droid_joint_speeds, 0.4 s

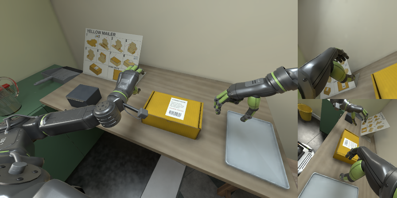R joints 83 43 -63 96 106 -83 -26, 461 -121 1024, -7 -3 -100, 16 99 -4, 60, tips 15 9 125, 24 84 125, 6 85 125, -10 40 66, -22 39 60. L joints 33 62 -46 139 160 69 -101, 502 238 1036, 82 5 -57, -56 -5 -82, 60, tips 15 -9 125, 21 -84 125, 4 -84 125, -12 -85 121, -27 -87 109. Torso joints 378. Base. Head 22 43. Camera 99 32 1352, 68 27 -68, 38 -93 0

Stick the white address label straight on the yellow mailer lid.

done
